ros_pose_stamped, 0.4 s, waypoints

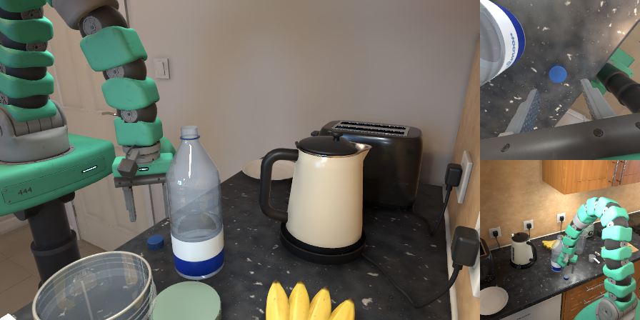R 456 1 79, -1 0 -100, -71 -70 1, 59. Camera 906 -371 385, -49 80 -33, 86 52 -2
pose: {position: {x: 0.4557, y: 0.0007, z: 0.0792}, orientation: {x: 0.923, y: -0.385, z: -0.008, w: 0.001}}
gripper: {position: 0.0589}

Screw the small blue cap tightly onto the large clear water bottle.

pose: {position: {x: 0.4590, y: -0.0015, z: 0.0179}, orientation: {x: 0.924, y: -0.381, z: -0.005, w: 0.000}}
